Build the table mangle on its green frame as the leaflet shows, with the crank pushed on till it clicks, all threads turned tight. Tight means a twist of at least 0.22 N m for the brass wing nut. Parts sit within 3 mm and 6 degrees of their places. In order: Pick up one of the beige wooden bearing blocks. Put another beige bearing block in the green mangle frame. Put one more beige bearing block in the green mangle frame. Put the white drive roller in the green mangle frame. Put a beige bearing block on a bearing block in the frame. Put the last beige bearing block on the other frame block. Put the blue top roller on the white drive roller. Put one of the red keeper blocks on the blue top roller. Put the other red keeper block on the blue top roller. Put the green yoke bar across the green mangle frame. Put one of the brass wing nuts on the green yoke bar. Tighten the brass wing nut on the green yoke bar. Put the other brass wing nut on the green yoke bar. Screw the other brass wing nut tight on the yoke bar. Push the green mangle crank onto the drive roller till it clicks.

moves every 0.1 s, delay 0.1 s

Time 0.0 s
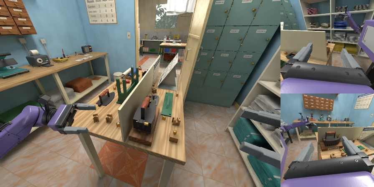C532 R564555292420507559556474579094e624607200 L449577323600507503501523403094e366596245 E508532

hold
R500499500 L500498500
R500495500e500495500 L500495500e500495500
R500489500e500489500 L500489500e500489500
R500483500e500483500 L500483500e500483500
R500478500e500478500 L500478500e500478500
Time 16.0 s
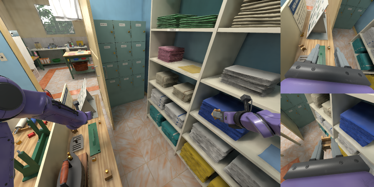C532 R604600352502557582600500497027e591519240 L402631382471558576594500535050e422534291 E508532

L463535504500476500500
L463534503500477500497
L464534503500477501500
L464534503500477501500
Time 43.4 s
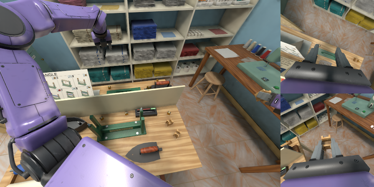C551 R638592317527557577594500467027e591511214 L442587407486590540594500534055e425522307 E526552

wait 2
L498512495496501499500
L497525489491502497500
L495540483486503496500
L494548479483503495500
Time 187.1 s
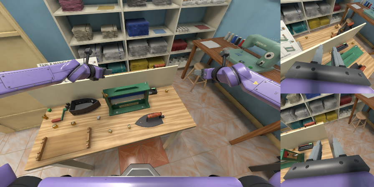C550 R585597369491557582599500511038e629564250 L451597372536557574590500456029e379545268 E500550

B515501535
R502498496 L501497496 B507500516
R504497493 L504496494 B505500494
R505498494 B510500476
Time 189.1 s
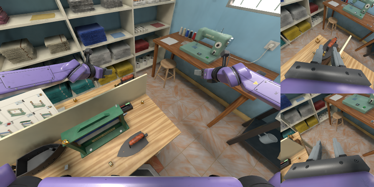C550 R585597369491557582599500511038e630565250 L451597372536557574590500456029e380545269 E500550

hold
hold
hold
hold
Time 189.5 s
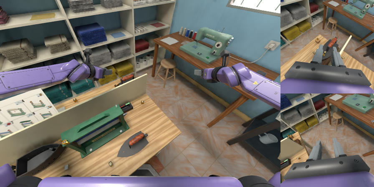C550 R585597368491557582599500511038e629565249 L451597371536557574590500456029e379545268 E500550

hold
hold
L488505495496503502497
L474510488493506503494
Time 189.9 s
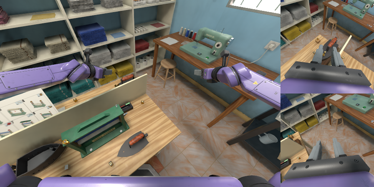C550 R585597368491557582599500511038e629565249 L451597371536557574590500456029e379545268 E500550

L457515481488510505500
L447519476486512505497
L443521473484514506500
L442522471483515506496
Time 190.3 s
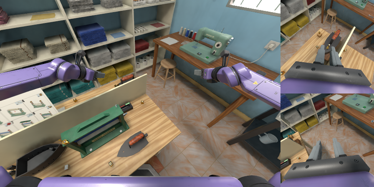C550 R585597369491557582599500511038e630565249 L434603364540570559583498445020e372552260 E500550

L443522470482515507500
L443523469482515507500
L445525466482515507500
L447528463482514508500
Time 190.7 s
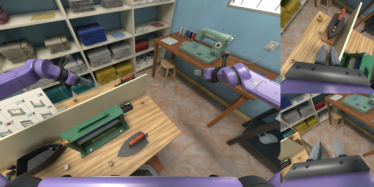C550 R585597368491557582599500511038e629565249 L417610355542582539574493433016e368558254 E500550

L450532460482513509500
L452536458482512510500
L454540457482512511500
L455542458482511512500
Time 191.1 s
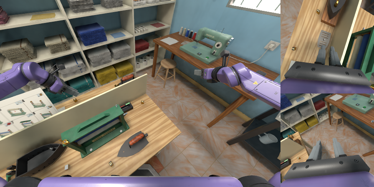C550 R585597368491557582599500511038e629565249 L400621342538591515564485425016e367561251 E500550

L455544459483510512500
L455545461483510513500
L455546461483510513500
L455546462483510514500
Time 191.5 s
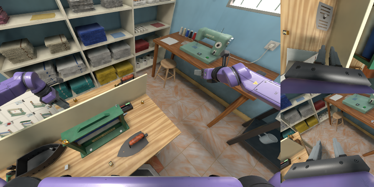C550 R585597368491557582599500511038e629565249 L383638327524596490556477420016e367562252 E500550

L455545462483509513500
L457542464484509513500
L464535470487508510500
L475527477491506508500
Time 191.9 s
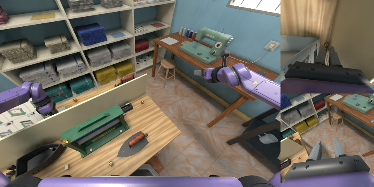C550 R585597368491557582599500511038e629565249 L370651316510595472552471419016e369561257 E500550

L486516487
L494507494
L498501499499500501500
L500500500
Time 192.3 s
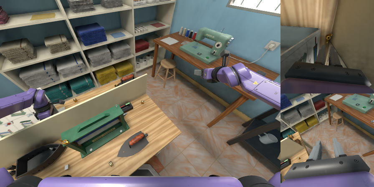C550 R585597368491557582599500511038e629565249 L365657311504594466550469419016e369562259 E500550

hold
hold
hold
hold
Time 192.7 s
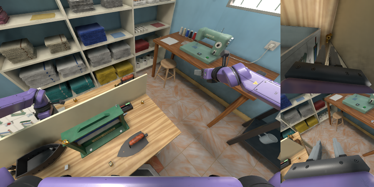C550 R585597368491557582599500511038e629565249 L365657311504594465550468420016e369561259 E500550

L500502499
L500504498
L500506498
L500507498
L500507498
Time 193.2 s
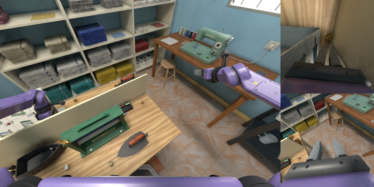C550 R585597368491557582599500511038e629565249 L365659311504594465550468420016e369562259 E500550

L500507498
L501506498
L501507498
L500507498
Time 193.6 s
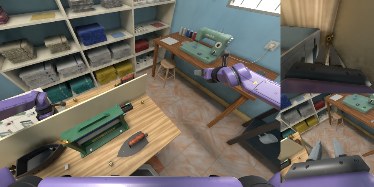C550 R585597368491557582599500511038e629565249 L365661310504594465550468420016e369563260 E500550

L500507498
L500506498
L500506498
L500506499500501499500
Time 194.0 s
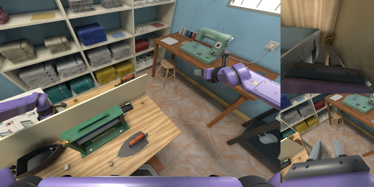C550 R585597368491557582599500511038e629565249 L365663309504594465550468420016e369564260 E500550

L500507499
L501507498
L500507498
L500506498
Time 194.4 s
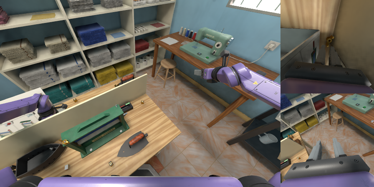C550 R585597368491557582599500511038e629565249 L365666309504594465549468419016e369565261 E500550

L500506498
L500506498
L501507498
L501507498
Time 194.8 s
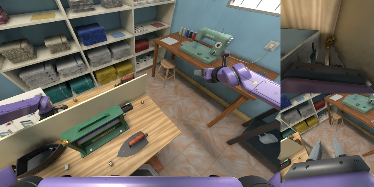C550 R585597368491557582599500511038e629565249 L365668308504594465549468419016e369565261 E500550

L501507498
L500505499
L500505499
L500504498
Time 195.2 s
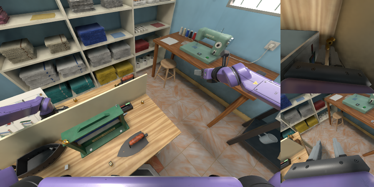C550 R585597368491557582599500511038e629565249 L365670308504594465549468419016e369566262 E500550

L500504498
L500504499
L500504499
hold
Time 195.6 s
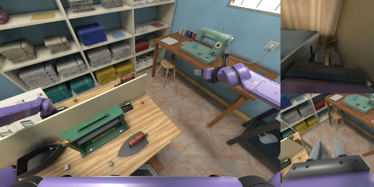C550 R585597369491557582599500511038e629565250 L365672307504594465549468419016e369567262 E500550

L500502500500500500500
hold
hold
hold
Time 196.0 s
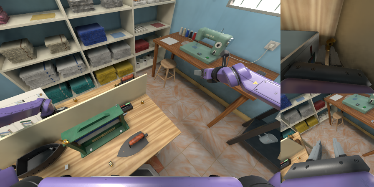C550 R585597369491557582599500511038e629565250 L366672307504594466549468419016e369567262 E500550

L500500500500500500483
hold
hold
hold
hold
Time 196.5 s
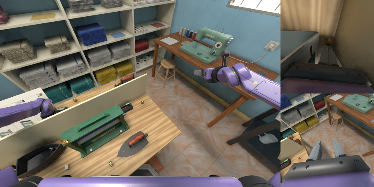C550 R585597368491557582599500511038e629565249 L366672307504594466549469419004e369567261 E500550

hold
L499491502
L499482505
L499469509
L501461512
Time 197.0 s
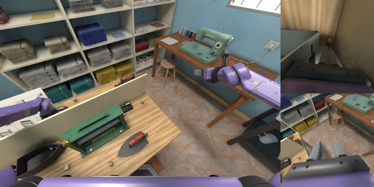C550 R585597368491557582599500511038e629565249 L365668308504594466549469419004e369565260 E500550

L508455517501499500500
L517453521502497499500
L526453526503496499500
L533454528504495499500
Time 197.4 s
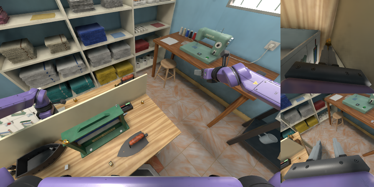C550 R585597368491557582599500511038e629565249 L369653314505595468551470419004e369560259 E500550

L537455530504495499500
L538455530505494499500
L538455529505494499500
L539456528505494500500
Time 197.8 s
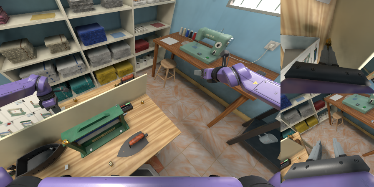C550 R585597368491557582599500511038e629565249 L381638324507596473556474421004e372553261 E500550

L541457525504494502500
L544458523504494503500
L547460520504493505500
L549462517504493506500
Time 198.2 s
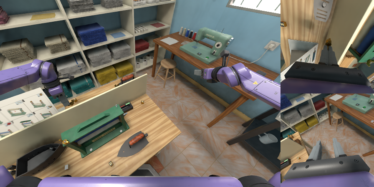C550 R585597368491557582599500511038e629565249 L395623333507598479562479424004e377546266 E500550

L552466511503493508500
L555470506502493509500
L558477499501493509500
L559483494500494509500
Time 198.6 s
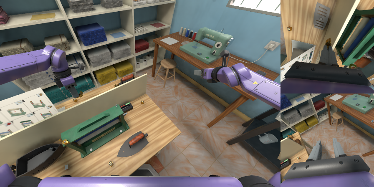C550 R585597368491557582599500511038e629565249 L416610337497598483571490430004e385538271 E500550

L560490487498496509500
L560494483497497508500e533482518
L560497481496497508500
L560498480496497508500
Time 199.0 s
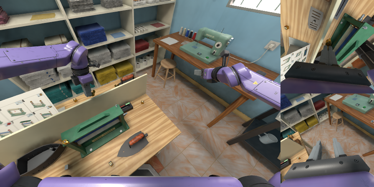C550 R585597368491557582599500511038e629565249 L437607332487597480575496434004e396532277 E500550

L560498480496497508500
L559500481497497507500
L549508484497497506500
L537516487498498504500
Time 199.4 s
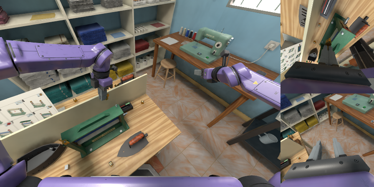C550 R585597368491557582599500511038e629564249 L454607326480595476577500436004e410529284 E500550

L521520493
L509518497
L501511499500500500500
hold
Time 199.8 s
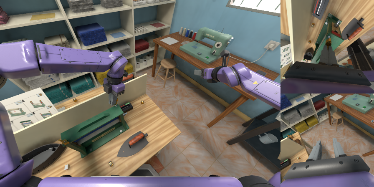C550 R585597368491557582599500511038e629565249 L462613323477594474578501437004e414531288 E500550

L499501500
hold
hold
L500500500
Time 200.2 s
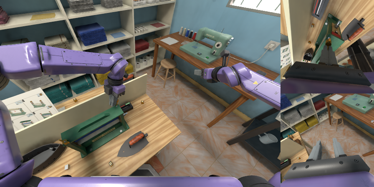C550 R585597368491557582599500511038e629565249 L462614323477594474578502437004e414531288 E500550

hold
hold
L500502500
L500503500499499499500
L500505500
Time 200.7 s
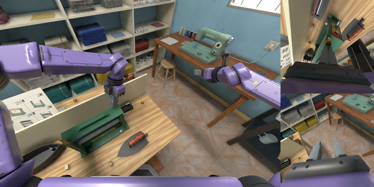C550 R585597368491557582599500511038e629565249 L462615323478594473578501437004e414532288 E500550

L500505500
L500505500500500500500
L500505500
L500504499
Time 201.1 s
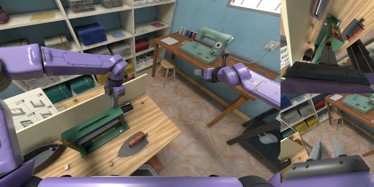C550 R585597368491557582599500511038e629565249 L462616323478594473578500437004e414533289 E500550

L500504499
L499504500
L499505500
hold
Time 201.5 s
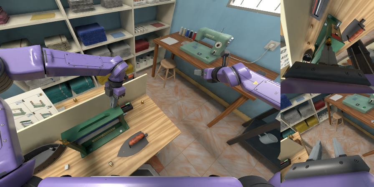C550 R585597368491557582599500511038e629565249 L462618323478594473578500437004e414533289 E500550

hold
hold
L499502501500508500500
L498502502500516500500
L497502502500522500500
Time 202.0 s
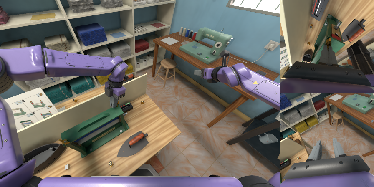C550 R585597369491557582599500511038e629565250 L462618323477594474575500434004e414533290 E500550

L497502503500523500500
L497502503500524500500
L497502503500524500500
L497502503500524500500
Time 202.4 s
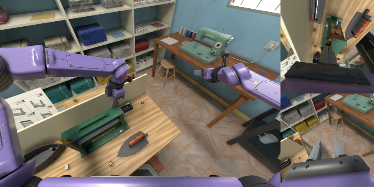C550 R585597369491557582599500511038e629565250 L461618324471594481555501416004e415532289 E500550

L497502503500524500500
L498502503500524500500
L498502503500524500500
L498502504500524500500
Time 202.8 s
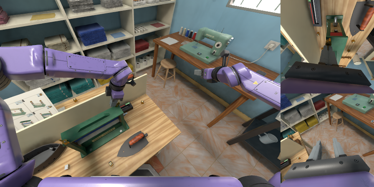C550 R585597369491557582599500511038e629565250 L460618325467594490530501405004e416530288 E500550

L498502503500523500500
L498502503500516500500
L499502501499509500534
hold
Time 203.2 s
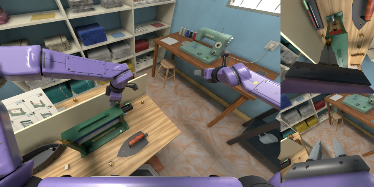C550 R585597369491557582599500511038e629565250 L460618326465594499507501400004e415529287 E500550

L499502500
hold
L500500500501500499500
L503500499501500493500
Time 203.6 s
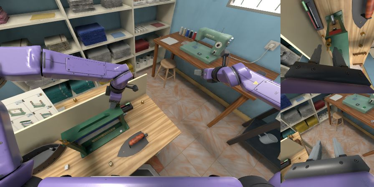C550 R585597368491557582599500511038e629565249 L460619326465594498505500400038e415530287 E500550

L506501499501500487500
L508501498501499482500e470509493
L508502498501499481500
L508501498501499480500
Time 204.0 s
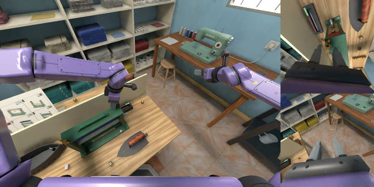C550 R585597368491557582599500511038e629565249 L462619326482598500506501400038e407532285 E500550

L510501498501499481500
L515500500501495486500
L520500500500491493500
L522500495500488498500
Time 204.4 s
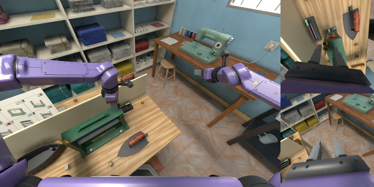C550 R585597368491557582599500511038e630565249 L466619326499600500509500400038e400537284 E500550

L521501488500487500500
L513500482500486500500
L503500479500486500500
L493500481500486500500
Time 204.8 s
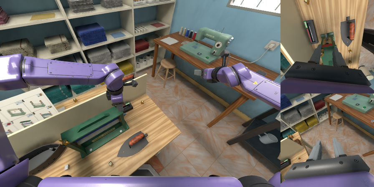C550 R585597368491557582599500511038e629565249 L472620322500600500525500403038e401536284 E500550

L486500485500486500500
L483500489500486500500
L481500490499486500500
L479500497499486500500
